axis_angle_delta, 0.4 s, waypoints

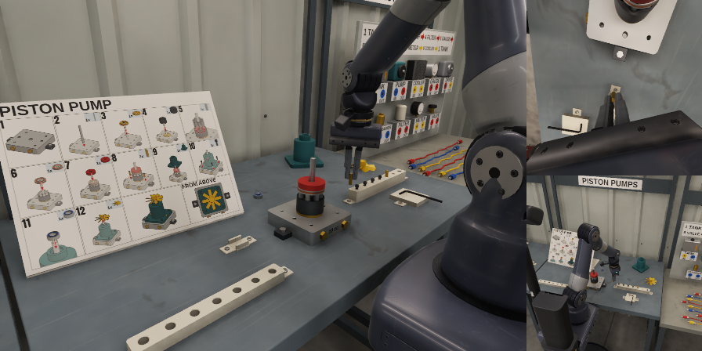R 410 -145 81, 0 -1 -100, 87 50 -1, 6. Base. Camera -19 519 352, 70 -62 -34, -66 -75 1

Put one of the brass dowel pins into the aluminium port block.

position: -0.3 9.2 -1.0; rotation: 1.00 -0.05 0.03 0.4; gripper: 0.0
base: 0.0 0.0 0.0
